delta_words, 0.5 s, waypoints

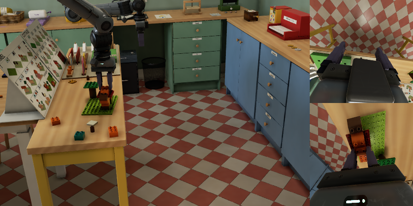R -230 534 1420, 0 100 0, -100 0 7, 31. L -99 495 2015, 0 100 0, 9 0 -100, 94. Base. Camera 1389, -2 40 92, 100 4 0

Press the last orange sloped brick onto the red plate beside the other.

R right 1 down 7 near 2 ccw 1 close 9 L right 0 B500500500
